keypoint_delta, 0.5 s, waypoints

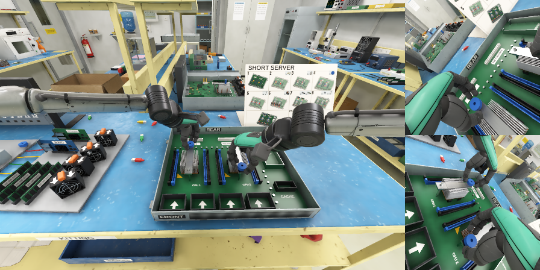R 114 350 303, -1 100 -1, -60 0 80, 30, tips 15 24 124, 23 69 125, 6 69 125, -10 41 65, -21 39 58. L -44 348 403, 0 100 0, -40 0 -92, 31, tips 15 -24 124, 24 -69 125, 7 -70 125, -10 -40 65, -22 -40 58. Base. Camera 433, 0 61 79, 100 0 0

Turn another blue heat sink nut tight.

R501499499519500533480499466t500500500i500500500m500501500r500500500l500500501 L500501500542499494460500503t499501500i500500500m500500500r500500501l500500502 B500500500
